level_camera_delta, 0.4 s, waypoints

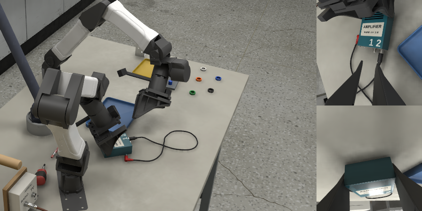R -73 1030 1317, 47 87 18, -36 0 93, 70. L 19 962 1405, -19 69 -70, -27 65 71, 22. Camera 1052, 5 55 84, 100 -10 0

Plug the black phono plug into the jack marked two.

R486499480505503498490 L500500500500500500500
